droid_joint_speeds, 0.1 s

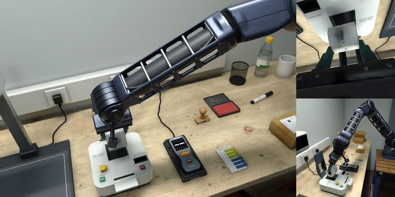R joints -31 42 42 88 -58 61 -86, 645 595 161, 41 0 -91, 0 100 0, 64. Camera 44 634 756, 76 -21 -62, -31 -95 -6

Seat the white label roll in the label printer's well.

[0.00, 0.00, 0.00, 0.00, 0.00, 0.00, 0.00, 0.51]
